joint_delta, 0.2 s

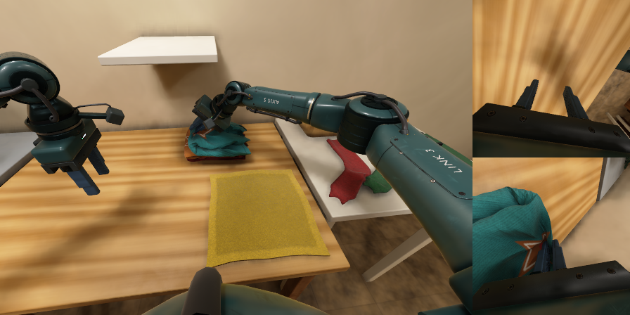R joints 91 13 -96 57 -66 40 -136, 661 53 870, 36 66 -66, 2 70 72, 7. L joints 115 56 -106 110 -75 91 -34, 423 250 899, 0 1 -100, -100 -7 0, 50. Torso joints 250. Base. Head -8 40. Camera 113 -12 1188, 76 -11 -64, -14 -99 0

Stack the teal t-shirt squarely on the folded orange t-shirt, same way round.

R494486502482500494498501 B500500500 E500501
